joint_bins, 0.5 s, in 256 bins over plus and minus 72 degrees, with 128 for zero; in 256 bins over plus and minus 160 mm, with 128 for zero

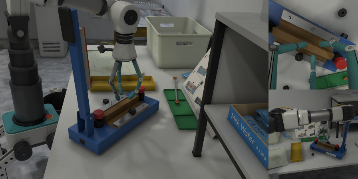R joints 90 116 -104 116 84 -73 -19, 241 -661 804, 0 1 -100, 94 34 1, 36, tips 0 -24 199, 21 12 200, -21 12 200. Torso joints 315. Base. Camera -184 -1440 1282, 46 76 -45, 87 -50 4

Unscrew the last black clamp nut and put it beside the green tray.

131 122 126 110 132 127 143 52 128 128 128 128 128 128 128 128 128 129 128 128 128
